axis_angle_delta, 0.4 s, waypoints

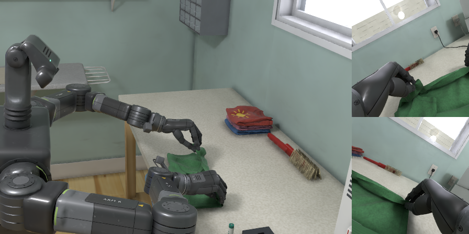R 584 -28 901, 58 17 -80, 81 -11 57, 0, tips 15 37 125, 21 52 126, 4 51 127, -13 47 122, -28 49 109. L 583 182 953, 52 -28 -81, -82 10 -56, 0, tips 14 -39 125, 22 -51 126, 4 -50 125, -12 -47 122, -28 -49 110. Base. Camera 131 -1046 1638, 27 88 -40, 96 -28 3

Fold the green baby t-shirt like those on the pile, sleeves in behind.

right position: -0.2 0.0 0.0; rotation: -0.43 -0.90 -0.01 0.6; thumb: 0.2 2.1 -0.8; index: -0.1 -1.0 -0.4; middle: 0.1 -0.7 -0.4; ring: 0.0 0.0 0.0; little: 0.0 0.1 0.0
left position: -0.3 0.0 -0.4; rotation: -0.30 -0.73 0.62 0.7; thumb: 0.3 -2.0 -0.8; index: -0.2 1.2 -0.5; middle: 0.0 0.4 -0.2; ring: 0.0 0.0 0.0; little: 0.0 -0.1 0.0
base: 0.0 0.0 0.0
